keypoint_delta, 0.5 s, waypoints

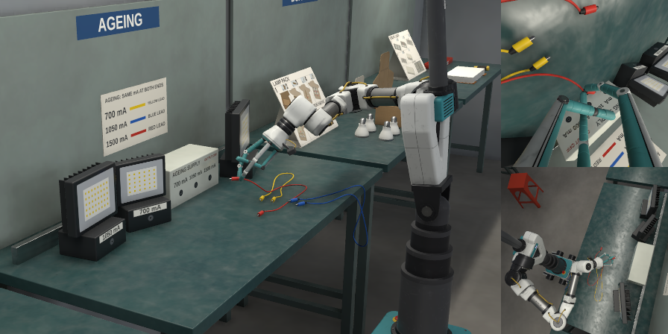R -21 729 2199, -65 73 -20, -70 -68 -21, 34, tips 0 53 154, 8 2 199, -8 2 199. Base. Camera 811, 0 30 95, 100 -1 0

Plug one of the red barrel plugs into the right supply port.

R478509500509507577496493631t500500501i476495490m524495490
